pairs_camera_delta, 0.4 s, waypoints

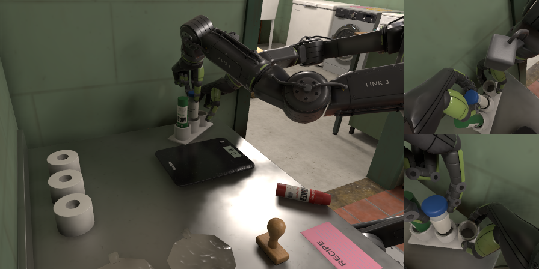R -1 -62 1019, -34 94 6, -73 -30 61, 38, tips 15 21 124, 24 74 125, 6 73 125, -10 42 56, -22 41 51. L -23 -115 934, 4 89 46, 32 42 -85, 22, tips 15 -28 124, 24 -64 125, 6 -66 125, -10 -43 56, -22 -41 51. Camera 457, 5 -88 -47

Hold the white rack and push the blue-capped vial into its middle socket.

R: position x=+0 y=+0 z=+0 grip=-15 thumb thumb_x=+4 thumb_y=+28 thumb_z=-8 index index_x=-1 index_y=-12 index_z=-2 middle middle_x=+0 middle_y=-14 middle_z=-4 ring ring_x=+0 ring_y=+0 ring_z=+0 little little_x=+1 little_y=-1 little_z=+1 | L: position x=-1 y=+2 z=+1 rotation rx=+0.0 ry=+1.6 rz=+0.7 grip=-15 thumb thumb_x=+1 thumb_y=-22 thumb_z=-8 index index_x=-2 index_y=+11 index_z=-3 middle middle_x=+0 middle_y=+12 middle_z=-5 ring ring_x=+0 ring_y=+0 ring_z=+0 little little_x=+0 little_y=+0 little_z=+0
